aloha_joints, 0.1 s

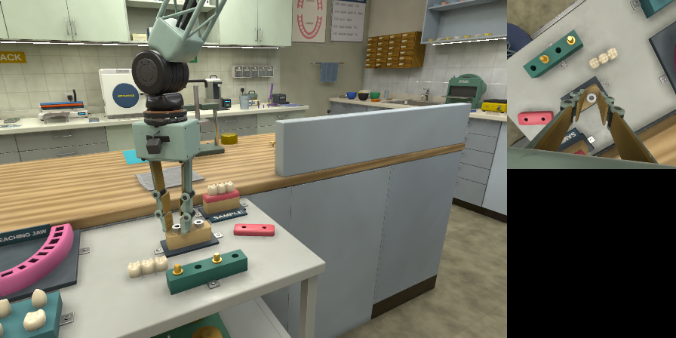R joints -41 45 98 0 37 82, 647 532 69, 0 0 -100, 66 75 0, 35. Torso joints 165. Camera -17 657 408, 85 -43 -31, -45 -89 -1
[-0.711, 0.794, 1.703, 0.001, 0.643, 1.425, 0.20, 0.165]

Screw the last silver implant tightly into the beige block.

[-0.711, 0.794, 1.702, 0.002, 0.644, 1.061, 0.20, 0.165]
